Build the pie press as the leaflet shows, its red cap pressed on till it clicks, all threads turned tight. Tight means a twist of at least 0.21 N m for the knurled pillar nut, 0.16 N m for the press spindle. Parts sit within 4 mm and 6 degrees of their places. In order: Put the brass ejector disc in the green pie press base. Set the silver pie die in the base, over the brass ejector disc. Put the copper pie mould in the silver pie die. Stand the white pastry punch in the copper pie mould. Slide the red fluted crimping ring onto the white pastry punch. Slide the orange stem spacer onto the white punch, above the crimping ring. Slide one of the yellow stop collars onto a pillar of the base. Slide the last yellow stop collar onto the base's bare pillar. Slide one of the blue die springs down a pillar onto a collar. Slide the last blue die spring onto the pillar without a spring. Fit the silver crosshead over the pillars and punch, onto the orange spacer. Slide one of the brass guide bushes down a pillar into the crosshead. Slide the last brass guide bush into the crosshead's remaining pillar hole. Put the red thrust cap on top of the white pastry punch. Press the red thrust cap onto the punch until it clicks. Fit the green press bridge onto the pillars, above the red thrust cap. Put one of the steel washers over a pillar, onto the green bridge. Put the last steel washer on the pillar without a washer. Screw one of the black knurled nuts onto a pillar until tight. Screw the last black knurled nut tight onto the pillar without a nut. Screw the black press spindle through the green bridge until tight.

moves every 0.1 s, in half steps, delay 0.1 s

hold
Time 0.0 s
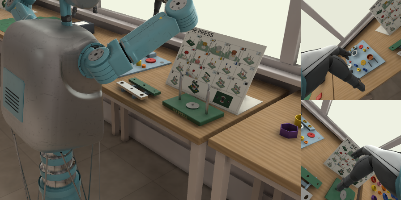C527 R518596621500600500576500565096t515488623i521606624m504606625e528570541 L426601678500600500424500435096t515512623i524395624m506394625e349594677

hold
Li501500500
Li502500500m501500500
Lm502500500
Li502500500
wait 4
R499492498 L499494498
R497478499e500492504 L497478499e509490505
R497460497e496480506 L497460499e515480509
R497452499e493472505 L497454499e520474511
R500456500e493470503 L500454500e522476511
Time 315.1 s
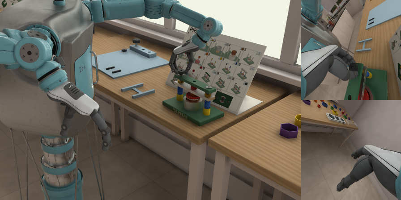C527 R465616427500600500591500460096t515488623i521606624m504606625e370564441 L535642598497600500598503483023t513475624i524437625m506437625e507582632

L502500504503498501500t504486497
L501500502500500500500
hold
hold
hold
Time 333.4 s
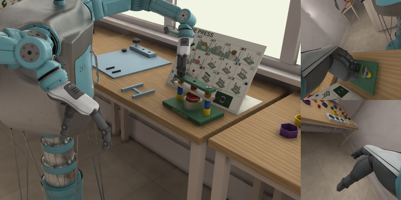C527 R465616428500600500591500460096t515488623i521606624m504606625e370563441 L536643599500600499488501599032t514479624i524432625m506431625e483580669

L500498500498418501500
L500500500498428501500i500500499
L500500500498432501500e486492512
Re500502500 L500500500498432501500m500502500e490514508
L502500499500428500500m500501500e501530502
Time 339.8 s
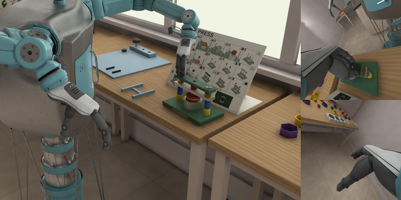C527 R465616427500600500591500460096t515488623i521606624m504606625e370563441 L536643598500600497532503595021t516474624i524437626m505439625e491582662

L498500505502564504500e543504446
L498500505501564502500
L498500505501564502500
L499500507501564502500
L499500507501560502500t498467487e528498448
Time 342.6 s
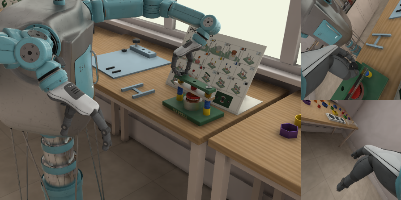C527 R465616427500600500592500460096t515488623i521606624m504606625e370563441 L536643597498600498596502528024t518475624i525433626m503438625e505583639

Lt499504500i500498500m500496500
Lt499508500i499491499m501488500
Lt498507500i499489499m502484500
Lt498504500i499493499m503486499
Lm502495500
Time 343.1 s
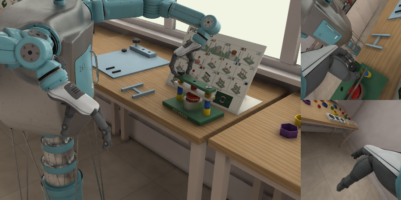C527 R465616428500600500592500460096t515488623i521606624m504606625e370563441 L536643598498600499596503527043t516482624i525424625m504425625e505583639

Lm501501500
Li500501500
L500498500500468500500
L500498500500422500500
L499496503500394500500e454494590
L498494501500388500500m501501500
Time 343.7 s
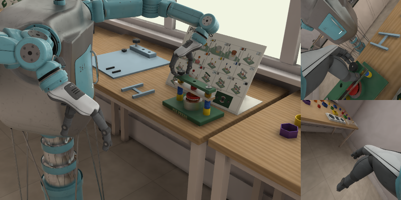C527 R465616427500600500592500460096t515488623i521606624m504606625e370563441 L536643598498600498581502559044t515482624i524424625m506424625e500583650

L497494499500386500500
L498494501498386501500e427484586
L498494501498392501500
L500496500499402498500
L500498500499410498500e456470535
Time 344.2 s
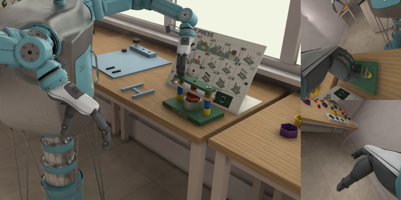C527 R465616428500600500591500460096t515488623i521606624m504606625e370563441 L536642598500600499494501600043t515482624i524424625m507424625e483579669

L499496498498420501500
L497496499498428501500
L497494499498434501500e486490508
L500478500497456499500
L502462504500480500500
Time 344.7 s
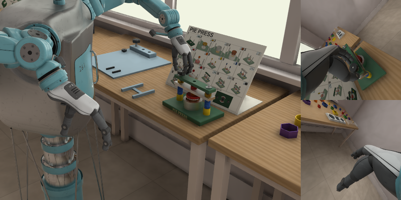C527 R465616428500600500592500460096t515488623i521606624m504606625e370563441 L535640598502600499434502575043t515482624i524424625m507424625e477574673

L499446518500492500500
L493440535500492500500
L484450562500484500500
L479466586500476500500
L471486600501472502500
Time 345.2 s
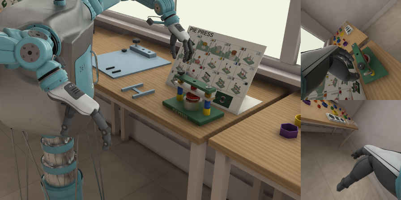C527 R465616427500600500592500460096t515488623i521606624m504606625e370563441 L534628605502600499427503568043t515482624i524424625m507424625e469574678

L469502605501468502500
L469512605501466502500
L469516605502466499500
L467518606502466499500
L467518604501464502500
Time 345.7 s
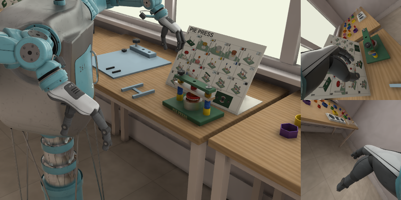C527 R465616428500600500592500460096t515488623i521606624m504606625e370563441 L526629635503600499409503541043t515482624i524424625m507424625e441591687

L467518604501462502500e423554497
L464518603501462502500e427552491
L463518601502462499500e432544487
L463518601502462499500e438534484
L461518600501462502500e446530483
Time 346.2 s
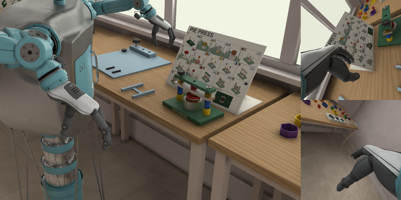C527 R465616428500600500592500460096t515488623i521606624m504606625e370563441 L517633660502600500401502511043t515482624i524424625m507424625e425601686

L460518598501462502500e452524483
L460518598502462499500e458520482
L460516598502460499500e461516483
L459516596500460500500e468514485
L457518595500462500500e472514485
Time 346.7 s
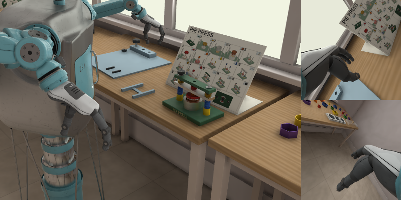C527 R465616428500600500592500460096t515488623i521606624m504606625e370563441 L507637687502600501403502476043t515482624i524424625m507424625e412608681

L457518595503462501500e478512487
L455516596503462501500e483508490
L454516599500462500500e486504493
L452518599500462500500e489504494
L451518597502462499500e494504496
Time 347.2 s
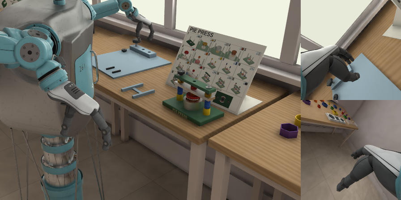C527 R465616427500600500591500460096t515488623i521606624m504606625e370563441 L494642715502600501419502441043t515482624i524424625m507424625e406611678

L450516596502462499500e499504498
L448518596500464500500e504504500
L448518596503466501500
L448520595503466501500
L447526593503468501500
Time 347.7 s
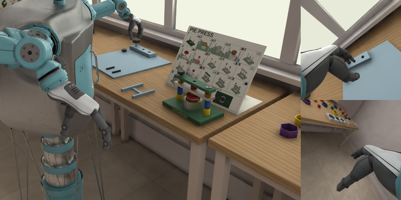C527 R465616428500600500592500460096t515488623i521606624m504606625e370563441 L480647741501600502442502418043t515482624i524424625m507424625e407611679

L448536590502470499500
L450548585502472499500e530504510
L459560568500478500500e531508507
L470568549501486502500e529512503
L483562528503492501500
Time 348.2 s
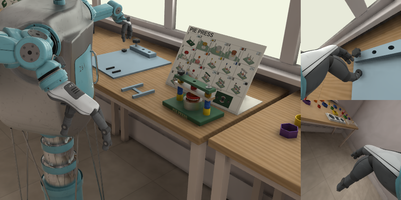C527 R465616428500600500592500460096t515488623i521606624m504606625e370563441 L468659762501600502464502407043t515482624i524424625m507424625e415611681

L494546513
L499526503
hold
hold
hold
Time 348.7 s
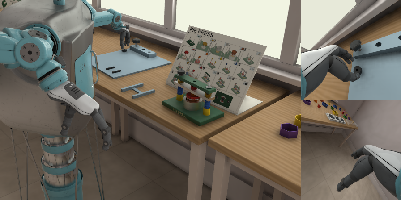C527 R465616428500600500592500460096t515488623i521606624m504606625e370563441 L466668764500600503466503406043t515482624i524424625m507424625e417613681

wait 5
L499512498
L496524495499498498500
L497530497
L499526498
L500516500
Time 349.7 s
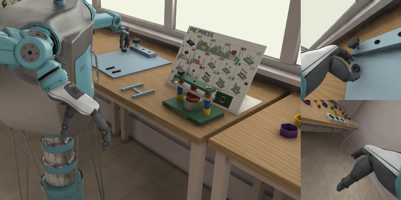C527 R465616428500600500592500460096t515488623i521606624m504606625e370563441 L466672764501600502467503406043t515482624i524424625m507424625e417615680

hold
hold
hold
Lt500495500i500505500m500505500
hold
hold
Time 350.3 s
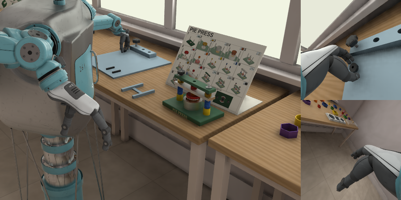C527 R465616428500600500592500460096t515488623i521606624m504606625e370563441 L466674764501600502467503406042t515482624i524425625m507425625e417615680

Lt500496500i500505500m500505500
Lt500496500
Li500504500m500505500
Lt500496500i500505500m500505500
Lt500496500m500505500
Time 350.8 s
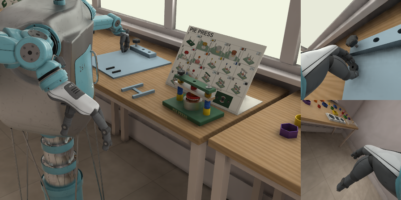C527 R465616428500600500592500460096t515488623i521606624m504606625e370563441 L466674764501600503467503406028t515475624i524433625m507433625e417615680

Lt500501500i500505500m500499500
Lt500497500i499500500m500501500
Lt500493498i499501499m499503498
Lt501489498i499502499m499505499
L502490499t500493498m500504499
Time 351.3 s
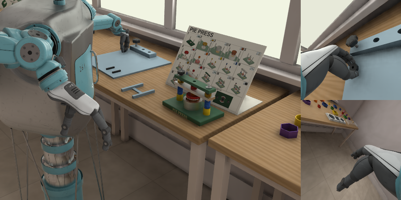C527 R465616428500600500592500460096t515488623i521606624m504606625e370563441 L466674764501600502467503406025t515474624i524435625m506434625e417615680

L503472497t500493499m500504499
L511456480i500504499
L526448457500502500500
L538450435
L549458418498504501500t500491498m500505498e471506486
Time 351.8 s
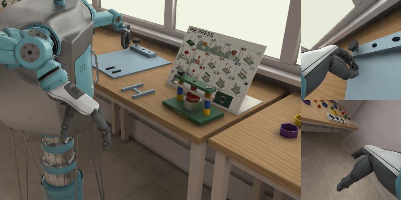C527 R465616428500600500592500460096t515488623i521606624m504606625e370563441 L470664758501600503466503406024t515474625i524435625m506434626e411613679

L553468407498504501500t500490498i499504499e480510489
L556474404498504501500e488508492
L558478403498506501500m500505498e496506495
L557480401e502504499
L555480402497504499500e510502503
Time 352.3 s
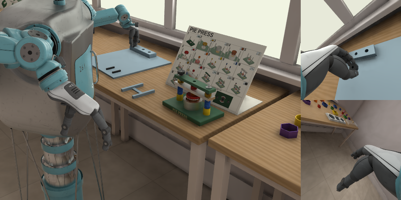C527 R465616427500600500591500460096t515488623i521606624m504606625e370563441 L483656733501600503463503407024t515474625i524436625m507435625e408615677

L556482404500506500500e517502506
L556480404500506500500
L555480402498506501500
L555480402
L556480404498506501500e551484520
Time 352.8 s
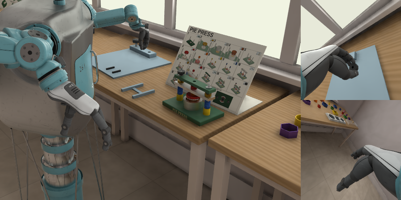C527 R465616428500600500592500460096t515488623i521606624m504606625e370563441 L496652710501600503459503409024t515474625i524436625m507435625e413614679

L554480405e555470525
L554478405500506500500e565438532
L553480403498506501500e578410533
L553480401498506501500e591406523
L553482401498504501500e601418511
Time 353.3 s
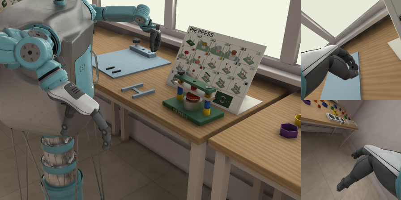C527 R465616428500600500592500460096t515488623i521606624m504606625e370563441 L512646682501600503454503411024t515474625i524436625m507435625e435596687

L553480401497504499500
L553480401497506499500
L553480401500506500500
L553480401500506500500
L553478401500506500500
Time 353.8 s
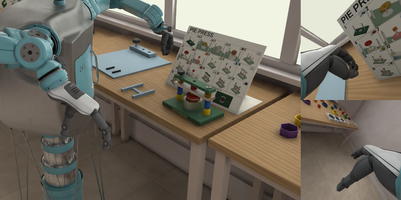C527 R465616428500600500591500460096t515488623i521606624m504606625e370563441 L524641658501600502450503413024t515474625i524436625m507435625e458583684

L551478402
L548480401498504501500
L548480401498506501500
L550478400500506500500e578466421
L548480399500506500500e571466415
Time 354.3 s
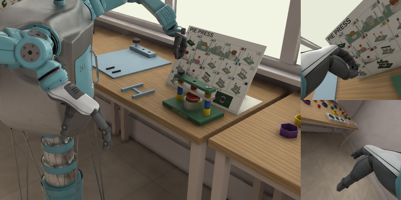C527 R465616428500600500591500460096t515488623i521606624m504606625e370563441 L537636631501600502447502415024t515474625i524436625m507435625e483572668

L548478399499506498500e561470415
L545480398499506498500
L543480398
L542480397500504500500
L540480397500506500500
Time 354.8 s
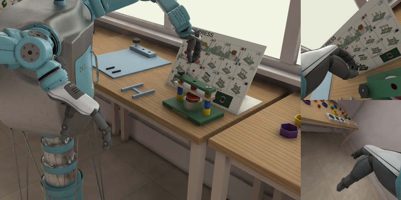C527 R465616428500600500591500460096t515488623i521606624m504606625e370563441 L550630602501600502443502418024t515474625i524436625m507435625e502566639

L538482396e529496402
L534486393497504499500e523498398
L530496397497504499500e517504403
L521508407500504500500
L513518430
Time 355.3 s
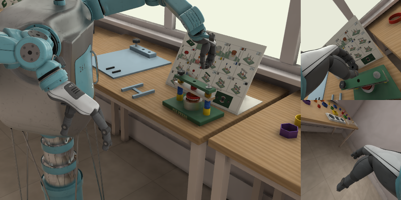C527 R465616427500600500591500460096t515488623i521606624m504606625e370563441 L559627574501600502440502420024t515474625i524436625m507435625e507567613

L505528459499502498500
L501526482499502498500
hold
hold
hold
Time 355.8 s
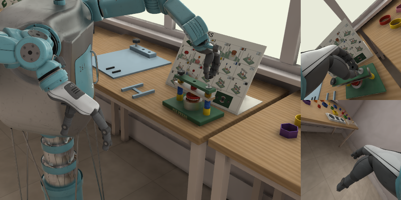C527 R465616428500600500592500460096t515488623i521606624m504606625e370563441 L560632566501600502439502421024t515474625i524436625m507435625e508571607

L503502501
L503508501
L500512500
L500512500
L502510499499500498500
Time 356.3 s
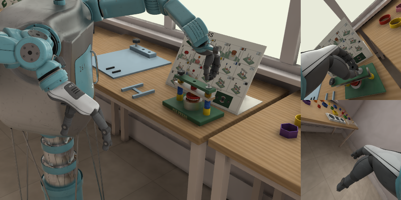C527 R465616428500600500592500460096t515488623i521606624m504606625e370563441 L560634566501600502439502421024t515474625i524436625m507435625e508571607

L502510499t501490497
L500512500
L500512500
L500512500
L500512500
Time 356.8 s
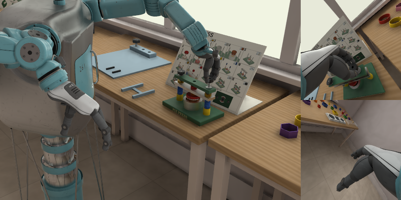C527 R465616428500600500592500460096t515488623i521606624m504606625e370563441 L560637566502600501439502421024t515474624i524436625m507434625e508573607

L500512500
L500512500
L500512500
L500512500
L500508500
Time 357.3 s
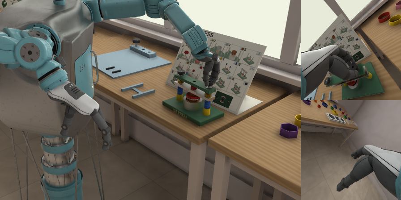C527 R465616428500600500592500460096t515488623i521606624m504606625e370563441 L560640566502600501439502421024t515474624i524436625m507435625e509575607

hold
hold
L500502500500544500500t501488497i499504499m499506498e500484537
L500502500500588500500t502484496i499506499m499507498
L499502503500610500500m500508498e490476599
L501502502501612502500t501483496
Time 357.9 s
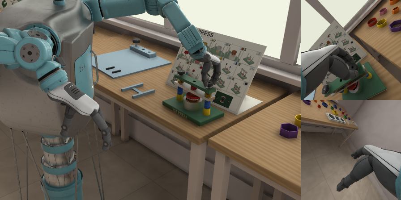C527 R465616427500600500592500460096t515488623i521606624m504606625e370563441 L560640566502600501418503443023t516474624i524436625m506435625e508573615

L498504501501612502500i499506498m500507498
L498504501498608501500e478508589
L499504503498598501500e479498565
L499504503498586501500
L501504502501578502500
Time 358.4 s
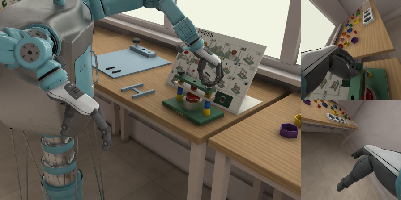C527 R465616428500600500591500460096t515488623i521606624m504606625e370563441 L560640566502600499409502542023t517473624i524435625m506435625e503571639

L501504502500574500500t499485496i499507498
L501502502500570500500
L503502501500570500500e506560504
L503502501500576500500e513584488
L503502503498584501500t498484495e515590468
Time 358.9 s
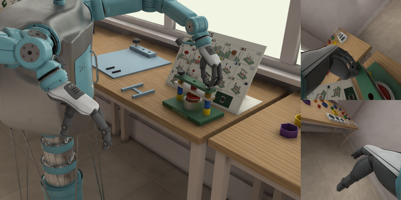C527 R465616428500600500592500460096t515488623i521606624m504606625e370563441 L560640566501600499453501588023t517473624i524436625m506435625e504584641

L503502503499588503500
L503502503501588502500
L503502501500584500500
L503502501498558501500t497485496i499508498m500508497
L503502501500526500500
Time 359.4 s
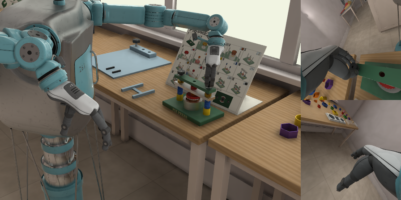C527 R465616427500600500591500460096t515488623i521606624m504606625e370563441 L560641566499600498526502597023t517473624i524435625m506435626e509592621

hold
hold
L500500500500500500500
hold
hold
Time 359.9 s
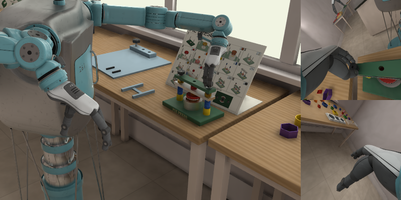C527 R465616427500600500592500460096t515488623i521606624m504606625e370563441 L560641566499600498532502595023t516473624i524436625m506435625e509592620

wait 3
L500500500
hold
hold
L503502501500496500500t499492498i499504499m500505498
L503502501500488500500t500499500i500501500m500501500
L503502503502460499500t500501500i500499500m500499500
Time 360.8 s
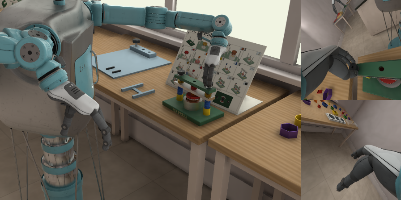C527 R465616427500600500592500460096t515488623i521606624m504606625e370563441 L560641566499600498531502595023t515473624i524436625m506434625e509592621

L503502503502430499500t500501500i500498500m500498500
L501502502500414500500t500502500i500498500m500498500e475486594
L501502502498412501500t500503500i500498500m500498500
L500502500498414501500t500504500i499495500m500496500e479458556
L498502501499418498500i499495500
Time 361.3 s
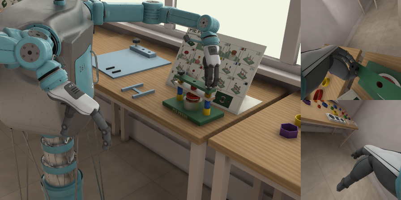C527 R465616428500600500592500460096t515488623i521606624m504606625e370563441 L560641566500600499474501596029t515476624i525432626m507431626e505590639

L497500499499424498500
L497500497498424501500i500499500e496458502
L499500498498420501500
L501498497500414500500
L502498499499408498500
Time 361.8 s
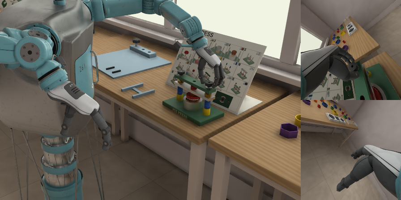C527 R465616427500600500591500460096t515488623i521606624m504606625e370563441 L560641566501600499417501555036t515478624i524428626m507428626e503579642

L502500499499398498500e522494437
L502500499499392498500
L503500497500388500500e522498400
L501500497500388500500
L500500500502388499500
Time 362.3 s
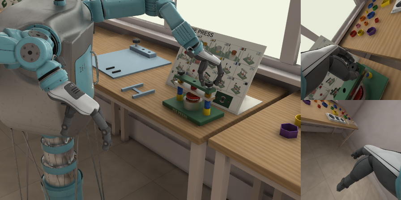C527 R465616428500600500591500460096t515488623i521606624m504606625e370563441 L560641566502600500405502468036t515479624i524428626m507428626e508578625

L500502500502390499500
L499502498501394502500
L497502499501410502500e488522401
L497500499500448500500
L500500500
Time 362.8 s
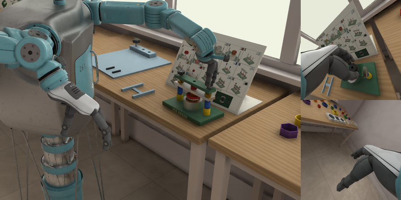C527 R465616427500600500592500460096t515488623i521606624m504606625e370563441 L560641566501600502471503404036t515479624i524428626m507428626e508584597

hold
hold
hold
hold
L502500499
hold
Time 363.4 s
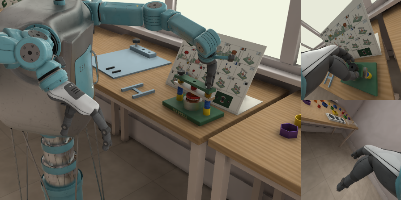C527 R465616427500600500591500460096t515488623i521606624m504606625e370563441 L560641566501600503478503402036t515479624i524428626m507428626e508585595

hold
hold
Lt500496500i500505500m500505500
Lt500495500i500506500m500506500
Lt500495500i500506500m500506500
Lt499500500i500506500m500506499
